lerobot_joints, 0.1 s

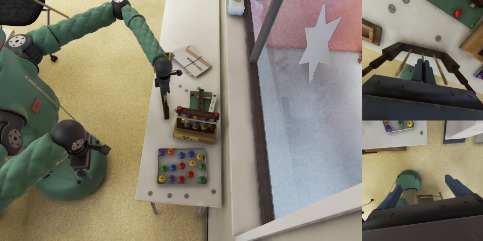R joints 7 118 19 129 128 -91 42, 470 -403 385, 0 0 -100, 0 -100 0, 110. L joints 92 35 -89 105 92 -92 73, 748 62 116, 0 0 -100, 6 -100 0, 5. Torso joints 465. Base. Camera 731 -736 1221, 7 49 -87, 99 -10 3
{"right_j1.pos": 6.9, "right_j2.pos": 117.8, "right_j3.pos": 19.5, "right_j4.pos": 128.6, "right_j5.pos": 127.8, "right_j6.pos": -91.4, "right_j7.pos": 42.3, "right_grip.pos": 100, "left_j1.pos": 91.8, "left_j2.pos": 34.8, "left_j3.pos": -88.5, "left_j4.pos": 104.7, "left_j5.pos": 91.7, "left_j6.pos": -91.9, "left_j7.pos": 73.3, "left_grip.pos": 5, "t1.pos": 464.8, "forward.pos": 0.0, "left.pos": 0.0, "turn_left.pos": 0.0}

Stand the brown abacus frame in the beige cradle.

{"right_j1.pos": 7.0, "right_j2.pos": 117.8, "right_j3.pos": 19.5, "right_j4.pos": 128.6, "right_j5.pos": 127.8, "right_j6.pos": -91.4, "right_j7.pos": 42.3, "right_grip.pos": 100, "left_j1.pos": 92.2, "left_j2.pos": 34.7, "left_j3.pos": -88.3, "left_j4.pos": 104.7, "left_j5.pos": 92.1, "left_j6.pos": -92.4, "left_j7.pos": 73.4, "left_grip.pos": 0, "t1.pos": 464.9, "forward.pos": -0.1, "left.pos": 0.0, "turn_left.pos": 0.0}
